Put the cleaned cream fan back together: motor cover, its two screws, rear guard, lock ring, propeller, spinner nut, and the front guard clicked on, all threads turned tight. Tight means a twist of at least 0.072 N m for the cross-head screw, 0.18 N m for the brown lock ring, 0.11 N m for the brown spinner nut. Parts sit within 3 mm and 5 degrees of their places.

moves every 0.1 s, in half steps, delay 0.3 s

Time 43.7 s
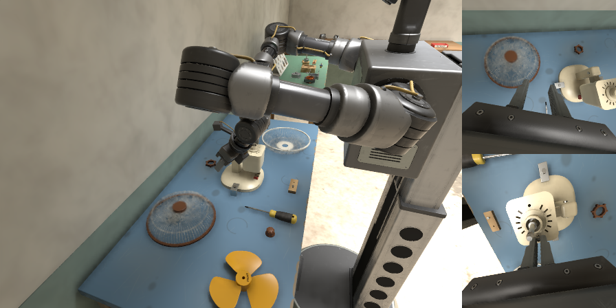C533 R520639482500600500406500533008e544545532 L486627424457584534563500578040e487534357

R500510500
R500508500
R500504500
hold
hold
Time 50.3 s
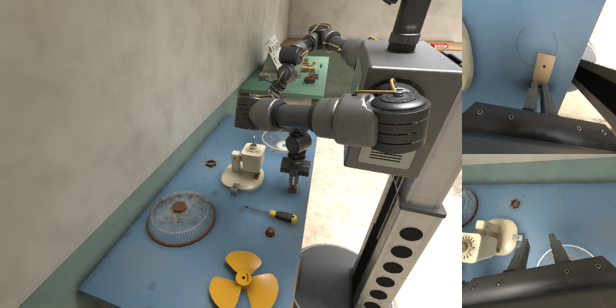C533 R527627532446584503505500600040e601551577 L557678454500600500594500466008e511580427

L502488499
L502476499
L499460498
L494448502
L475430508
L454414513
L442408518
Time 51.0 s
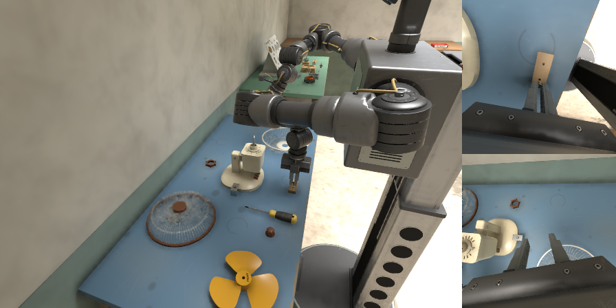C533 R527627532446584503505500600040e601551577 L557672454500600500594500466008e510577427

L439408518
L431410517e477402467
R502498499 L425416517e483398465
L418426518e486416462
L412436517
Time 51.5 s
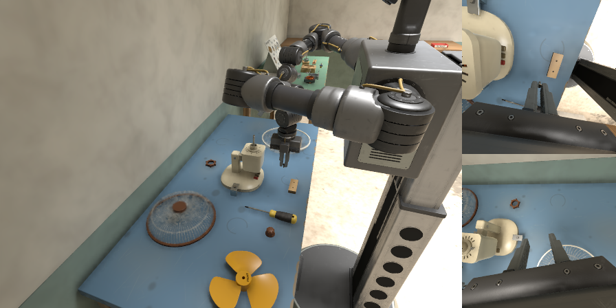C533 R527627532446584503505500600040e601551577 L545650458500600500594500467008e504559422

L403442522
L406454525
L429484522
L459512514
L484530506
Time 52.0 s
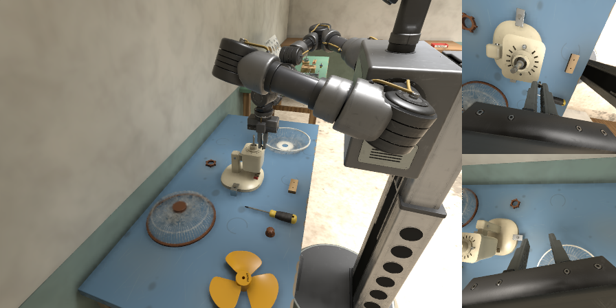C533 R527627532446584503505500600040e601551577 L522632463500600500594500466008e500539412

L496528501
L500516500
hold
hold
hold
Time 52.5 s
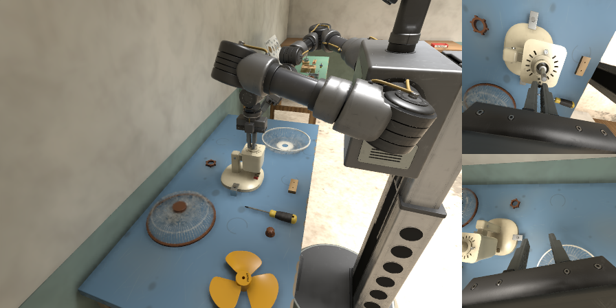C533 R527627532446584503505500600040e601551577 L514635466500600500594500466008e499541412

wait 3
L499502498
R500500500 L497504497
L497508497
L499512498
L500516500
L500516500
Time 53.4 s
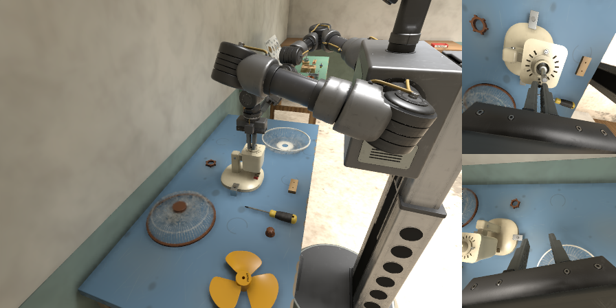C533 R528627532446584503505500600040e601551577 L514636466500600500594500467008e499541412

L500516500
L500514500
hold
L502502499
hold
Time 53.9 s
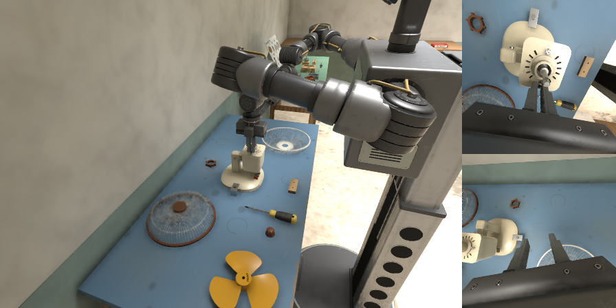C533 R527627532446584503505500600040e601551577 L514640465500600500594500467008e499544412

hold
L500502500
L500506500
L500508500
L499506498
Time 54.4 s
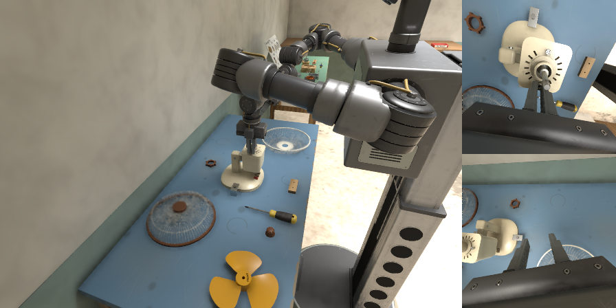C533 R527627532446584503505500600040e601551577 L514641465500600500594500467008e499545413

hold
hold
L499504498500500500510
L499504498500500500508
hold
hold
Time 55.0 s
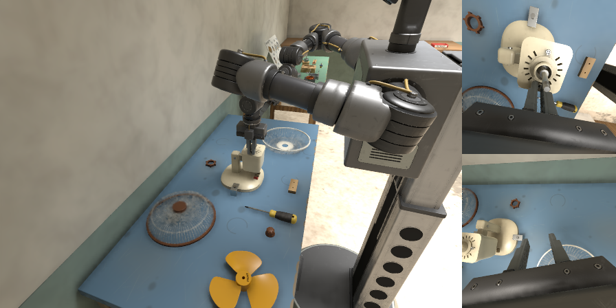C533 R528627532446584503505500600040e601551577 L514642466500600500594500466008e499546413

L500494500
L500480500
L502462496500498500500
L502450487500494500500
L504460470500486500500
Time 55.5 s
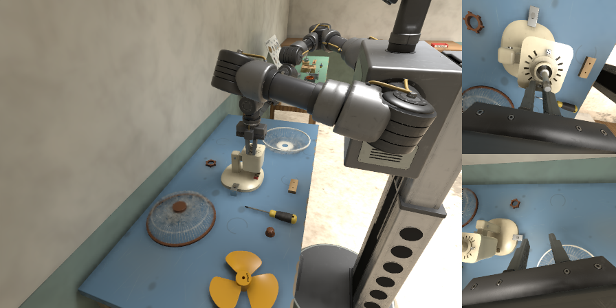C533 R527627532446584503505500600040e601551577 L514641465500600500594500466016e499546413

L504484449500476500500
L504504434500470500500
L506512427500466500500
L506512427500466500500e476502444
L507510428500466500500e480506449
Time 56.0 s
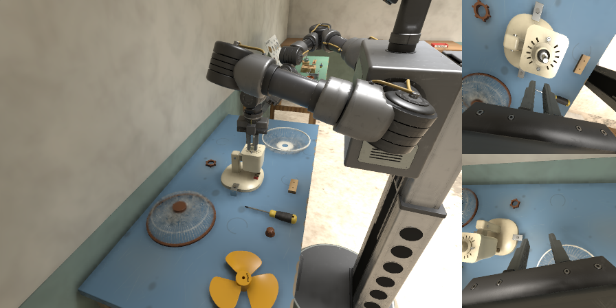C533 R528627532446584502505500600040e601551577 L515633458500600500598500479016e496540407

L506508437500470500500e482506452
L505508451499476498500
L501506470499462498532
L501502489500428500500e500488494
L502500499500400500500e507484508
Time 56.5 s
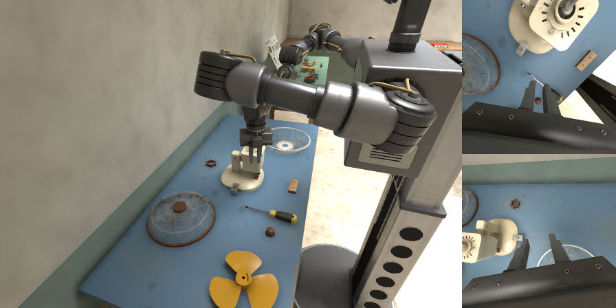C533 R528627532446584503505500600040e601551577 L516636440499600501600501507016e490542393

L501498502500390500500
L500500500500386500500
L499500498500386500500
L499500498500386500500e497504497
L501500502500388500500e501492502
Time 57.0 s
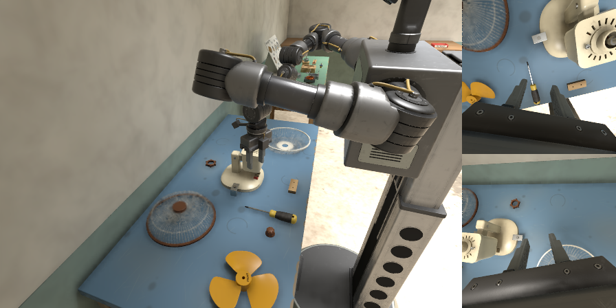C533 R528627532446584503505500600040e601551577 L516636438499600500569500573048e489541390

L503500500500388500500e505484506
L501498502500386500500
L500500500500388500500e497500497
L499502498500388500500
L499500498500386500500
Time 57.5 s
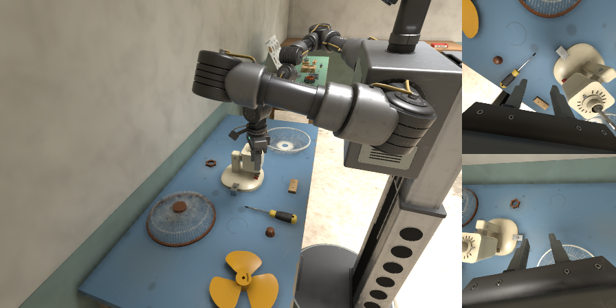C533 R528627532446584503505500600040e601551577 L516636438499600500474500597048e489541390

L500500500500388500500e499500498
L501500502500386500500e503484503
L502498499500386500500
L500498500500386500500e500500500
L500500500500388500500
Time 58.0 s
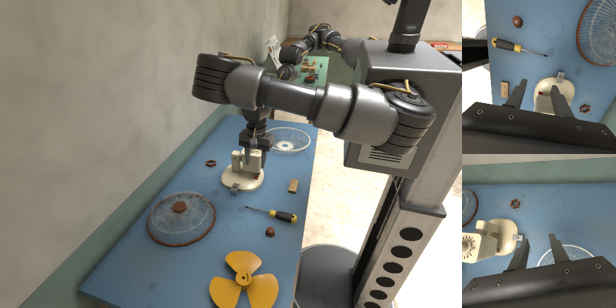C533 R527627532446584503505500600040e601551577 L516637438500600500405500530048e489542390

L502506496499410498500
L505514490496448495500
L508528485491474489500
L513540478486480483500
L515548474482478479500
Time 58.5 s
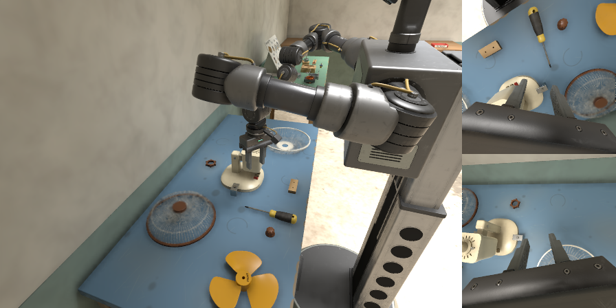C533 R527627532446584503505500600040e601551577 L516637437501600499417500444048e489543390

L515550471482478476500
L515552471482476476500
L518552472482476479500e497550497
L516550473482476479500e499546498
L518548474482476479500
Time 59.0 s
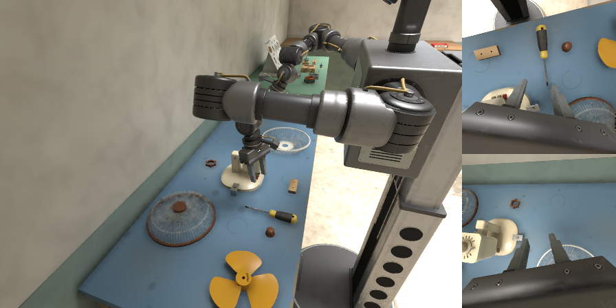C533 R527627532446584503505500600040e601551577 L520648431519597487431504428048e488553389

L516548476482476479500
L515548474483478477500
L515544477485480479500
L511534482487484485500
L508520491492490491500
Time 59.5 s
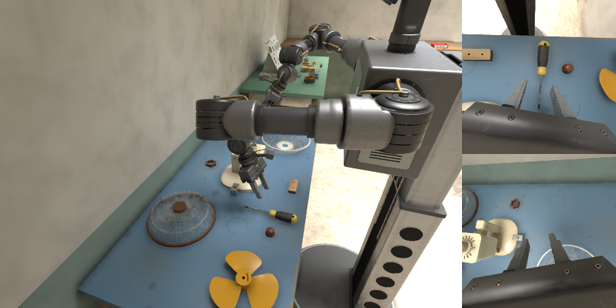C533 R527627532446584503505500600040e601551577 L524661425541588478448502414048e487566388

hold
hold
hold
L499500498
hold
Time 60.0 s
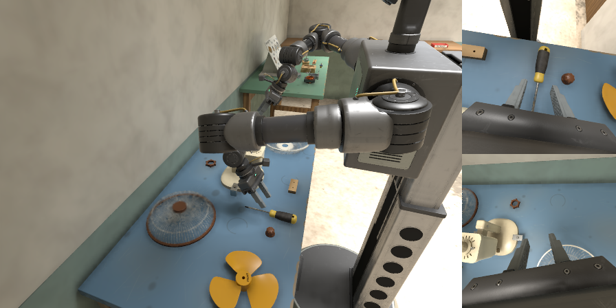C533 R527627532446584503505500600040e601551577 L526667422552582476457500410048e488575388

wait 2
L506510498
L513524494
L522544489
L528554487
L525548486
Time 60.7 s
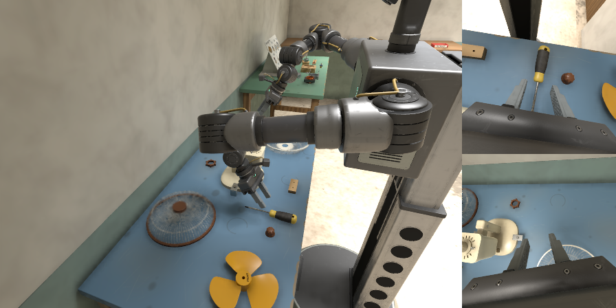C533 R527627532446584503505500600040e601551577 L526668421552582476457500410048e488576387

L519536492
L512524495
L507514496e502504506
L505508496e501500504
L502502499
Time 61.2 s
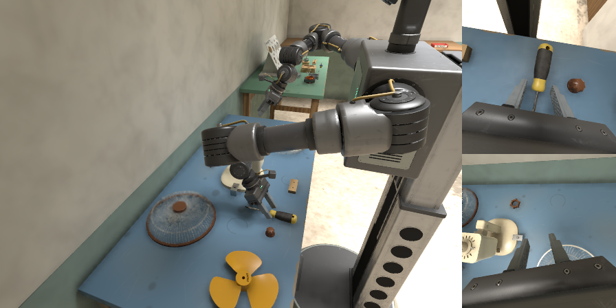C533 R527627532446584503505500600040e601551577 L532679419552582475457500410048e490585387

hold
hold
L500500500500502500467
hold
hold
hold
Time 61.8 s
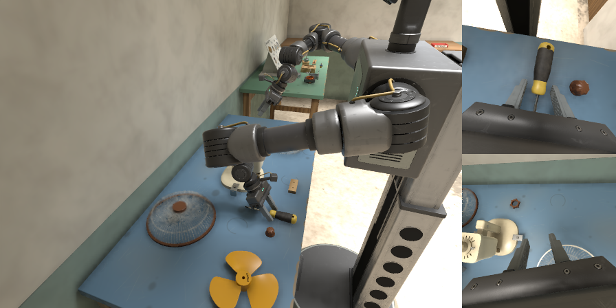C533 R527627532446584503505500600040e601551577 L533681418552582476457500410048e491586387

hold
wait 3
L500472500
L500444500506500500500
L500418503517506504500
L500404503527510503500
